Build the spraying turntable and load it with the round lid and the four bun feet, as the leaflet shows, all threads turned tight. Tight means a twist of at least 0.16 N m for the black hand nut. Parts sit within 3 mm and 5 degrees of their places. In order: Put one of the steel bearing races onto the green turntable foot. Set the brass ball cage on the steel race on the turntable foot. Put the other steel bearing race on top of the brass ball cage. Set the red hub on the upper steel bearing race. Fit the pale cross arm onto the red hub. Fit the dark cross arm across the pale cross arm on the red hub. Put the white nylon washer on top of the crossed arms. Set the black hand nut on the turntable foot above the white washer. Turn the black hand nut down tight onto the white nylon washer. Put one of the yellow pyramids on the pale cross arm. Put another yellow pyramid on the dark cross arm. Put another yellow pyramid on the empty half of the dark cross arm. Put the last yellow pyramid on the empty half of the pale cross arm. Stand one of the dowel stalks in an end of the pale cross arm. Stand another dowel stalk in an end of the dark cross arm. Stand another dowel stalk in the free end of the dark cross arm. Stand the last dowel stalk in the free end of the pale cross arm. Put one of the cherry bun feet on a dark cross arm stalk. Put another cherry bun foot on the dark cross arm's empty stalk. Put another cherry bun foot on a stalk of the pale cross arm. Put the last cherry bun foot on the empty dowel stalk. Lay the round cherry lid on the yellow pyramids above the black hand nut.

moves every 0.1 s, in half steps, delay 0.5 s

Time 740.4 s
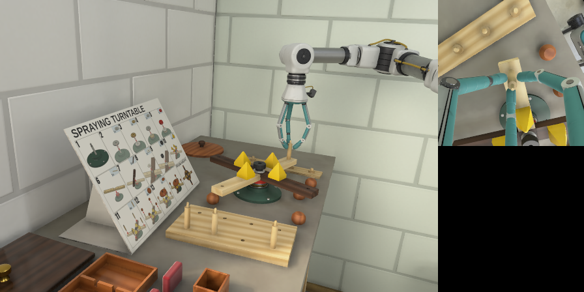C517 R564585535501600497506497400023t500483700i517509700m485509700e648511565

R498458493
R486432477
R470422458
R447434429e431466479
R430456408e409466470
R418482392e394470462
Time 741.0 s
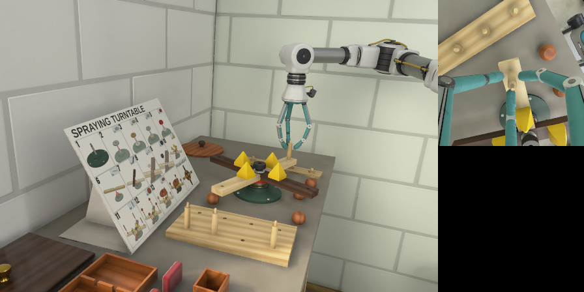C517 R564584535501600497506497400025t500481700i517510700m484509700e648510565

R413502388e387480458
R412514386e386492449
R414518386501500502500
R414518386
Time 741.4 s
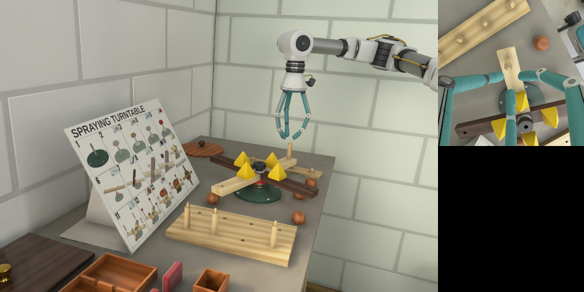C517 R560574530501600497506497400025t500481700i517510700m484509700e642507563

R414518386
R414520386
R412522386
R414522384
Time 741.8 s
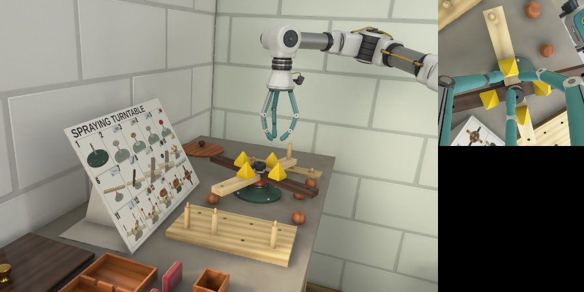C517 R545574511502600498506498400025t500481700i517510700m484509700e620502554

R414520384501500502500
R414520384
R414520386
R412520386
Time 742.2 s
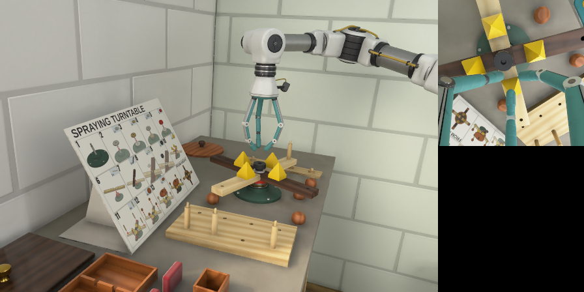C517 R531577493501600498506498400025t500481700i517510700m484509700e602503542

R412520386501500502500
R414522386
R414520386
R418520392
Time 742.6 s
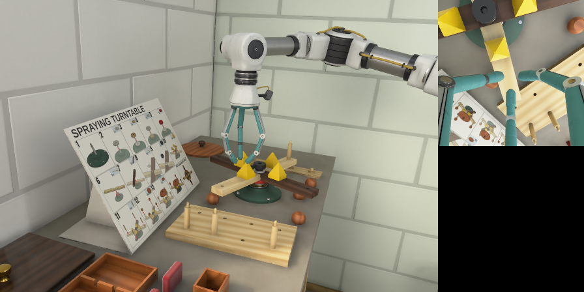C517 R517581476501600499506499400025t500481700i517510700m484509700e587505526

R425518398
R438514416
R454510435
R472504461
